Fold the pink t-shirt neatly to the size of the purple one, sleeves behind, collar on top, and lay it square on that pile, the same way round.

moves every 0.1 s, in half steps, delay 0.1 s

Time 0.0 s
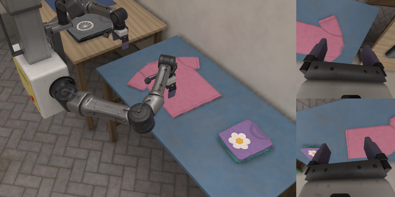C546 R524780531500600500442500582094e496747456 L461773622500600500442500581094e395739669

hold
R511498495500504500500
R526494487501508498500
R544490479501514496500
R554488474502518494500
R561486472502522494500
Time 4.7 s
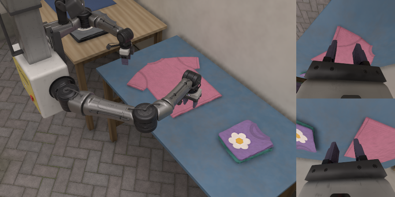C546 R558799526508600504413505549042e500754463 L469801615500600500522500598045e404756664

R481530521498466503500 L507530493500524500500
R481532521496468502500 L509528494499524497500
R481532521497470501500 L509530494500526500500
R481532521499470502500 L508530491500526500500
R482532519499468502500 L508528491500524500500
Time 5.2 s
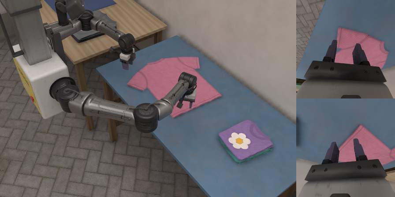C546 R553807532505600504402504521042e501757465 L471809613500600500543500590045e406760663

R482530519497468501500 L507528493500524500500
R482530519497470501500 L509526494500524500500
R482530519496472502500e504504512 L507526493500522500500
R483528517498472503500e504500515 L507526493500522500500
R485526519499472502500e505504511 L507526493500522500500
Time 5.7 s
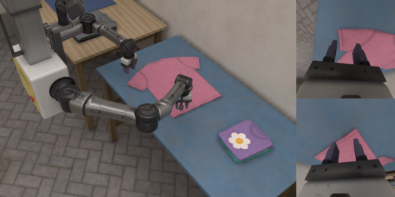C546 R548815537503600503400503494042e502759468 L473816611500600500562500579045e409764661

R484528516497474501500 L506526495500522500500
R484526516497474501500 L506522495498520499500
R486524517499476502500 L506522495498518499500
R487522515499478502500 L506522495501518498500
R488520514499478502500 L506520495501518498500
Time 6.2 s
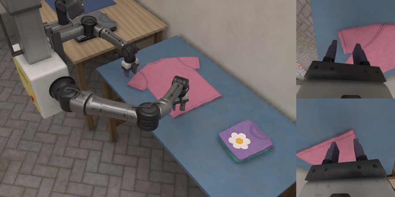C546 R544822541501600502405502470042e503761471 L475822610500600499575501566045e410767659

R489520512497480501500 L506518495500516500500
R489520512498482499500 L505518496500514500500
R489518512500482500500 L505516496500514500500
R489516509499484502500 L503516495500512500500
R493510507499488502500 L502510497500508500500
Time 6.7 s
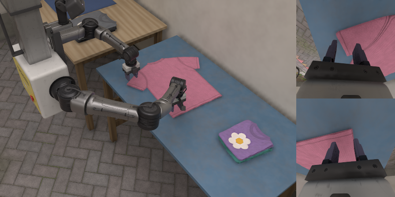C546 R541827545501600500412501453042e503764474 L476827609500600500584500554045e411770657

L501504498500504500500
hold
hold
R500502500 L500502500
R499516502 L501514503
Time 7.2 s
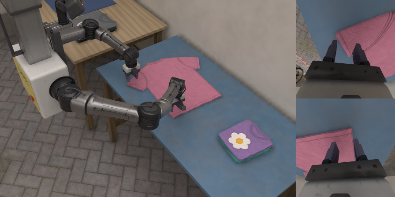C546 R540829546500600500414500449042e504764475 L477829608500600500586500551045e412771656

R499530504 L501528503
R499534504 L501534503
R499532504 L499532502
R499528504 L501528503
R498524503 L501526503
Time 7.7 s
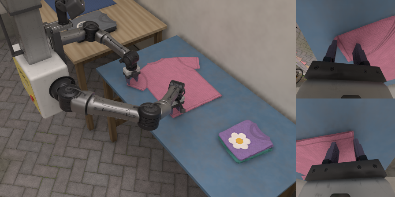C546 R540836547500600500414500449042e504767477 L477835609500600500586500551045e412774656

R499518502 L501520503
R501516503e502500508 L499516502
R501512503 L502510501
R499508502 L502508501
hold
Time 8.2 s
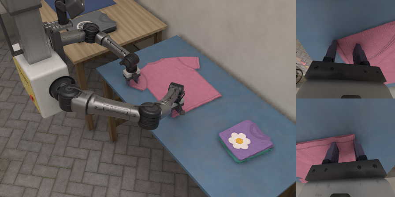C546 R540840547500600500414500449042e504768479 L477840609500600500586500551045e411777655

hold
R498504499500500500490 L498504499500500500490
R498504499500500500490 L498504499500500500490
R498504499500500500490 L498504499500500500490
L497504501500500500490
R498504499499500502490 L497504501500500500490
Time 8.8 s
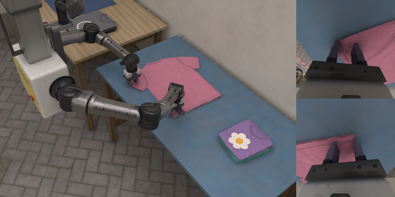C546 R540840548501600500414501449036e504769478 L477840609500600500586500551035e412777655

R498504499499500502490 L497504501500500500490
R497504498499500502490 L497504501500500500490
R497504498500500500490 L497504501500500500490
R497504498500500500490 L497504498502500501490
R497504498499500502493 L497504498501500503490
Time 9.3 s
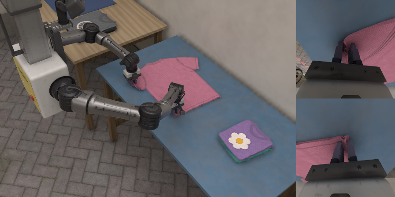C546 R540840548501600500414501449011e504769478 L477840609501600500586500551016e411777655

R497504498499500502495 L497504498499500502492
L497504501
L497504501500500500495
hold
hold
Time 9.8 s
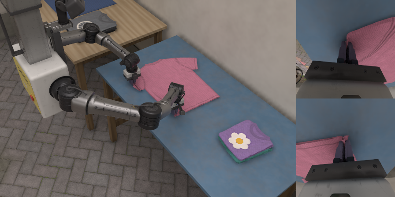C546 R540840548500600500414500449004e504769478 L477840609500600500586500551004e412777655

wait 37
R491498496 L488498496
R481492492 L480490491
R476488488500498500500 L472484488
R474486489 L470484484500498500500e491484513
R472490488500498500500 L469490486
